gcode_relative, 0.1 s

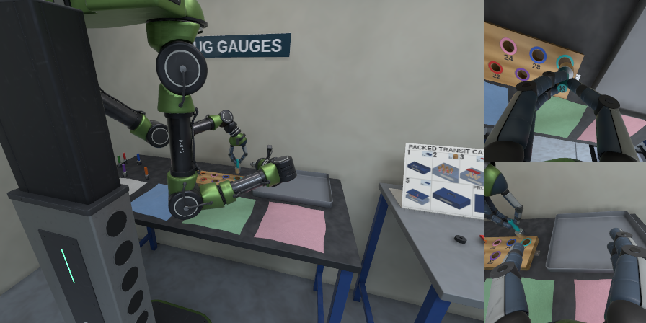R 457 -401 180, 93 7 -37, 8 -100 0, 126, tips 0 -75 146, 12 74 147, -12 74 147. L 605 -210 124, -1 1 -100, 20 -98 -1, 2, tips 0 11 145, 12 -5 146, -12 -11 147. Base. Camera -465 -545 577, 89 26 -38, 28 -96 1

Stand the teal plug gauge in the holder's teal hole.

T2 G91 G1 X0.3 Y-0.1 Z-6.3 A0.0 B-0.1 C-0.1 S0.0
